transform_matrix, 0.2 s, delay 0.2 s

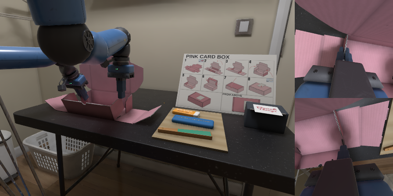R 455 -142 95, -1 0 -100, 0 -100 0, 0. L 509 103 48, 50 0 -87, 0 -100 0, 6. Base. Camera -118 -476 259, 90 35 -26, 36 -93 1
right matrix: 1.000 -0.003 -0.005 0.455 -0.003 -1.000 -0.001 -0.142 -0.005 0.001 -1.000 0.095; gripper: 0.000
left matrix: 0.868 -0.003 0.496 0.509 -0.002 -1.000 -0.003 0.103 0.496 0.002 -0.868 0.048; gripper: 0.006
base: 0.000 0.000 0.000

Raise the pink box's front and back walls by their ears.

right matrix: 1.000 -0.002 -0.004 0.478 -0.002 -1.000 -0.001 -0.143 -0.004 0.001 -1.000 0.073
left matrix: 0.876 -0.004 0.483 0.508 -0.003 -1.000 -0.003 0.102 0.483 0.001 -0.876 0.044; gripper: 0.000
